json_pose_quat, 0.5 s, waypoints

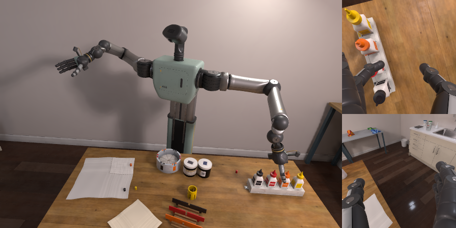R 436 -557 609, 92 -22 -34, -22 -97 3, 126, tips 0 -75 145, 23 74 147, 0 74 147, -23 74 147. L 277 735 213, 3 43 -90, 100 0 3, 65, tips 0 48 145, 23 -98 133, 0 -35 147, -23 -103 129. Base. Camera 1278 462 1007, -81 -33 -49, -40 92 5
{"right": {"position": [0.436, -0.557, 0.609], "rotation": [0.076, 0.813, -0.083, 0.571], "gripper": 0.126, "thumb": [0.000, -0.075, 0.145], "index": [0.023, 0.074, 0.147], "middle": [0.000, 0.074, 0.147], "ring": [-0.023, 0.074, 0.147]}, "left": {"position": [0.277, 0.735, 0.213], "rotation": [0.143, -0.688, -0.692, -0.166], "gripper": 0.065, "thumb": [0.000, 0.048, 0.145], "index": [0.023, -0.098, 0.133], "middle": [0.000, -0.035, 0.147], "ring": [-0.023, -0.103, 0.129]}, "base": [0.000, 0.000, 0.000]}

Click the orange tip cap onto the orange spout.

{"right": {"position": [0.437, -0.557, 0.609], "rotation": [0.077, 0.813, -0.082, 0.571]}, "left": {"position": [0.367, 0.632, 0.219], "rotation": [0.149, -0.777, -0.569, -0.226], "gripper": 0.037, "thumb": [0.000, 0.030, 0.145], "index": [0.023, -0.102, 0.129], "middle": [0.000, -0.023, 0.147], "ring": [-0.023, -0.102, 0.129]}}
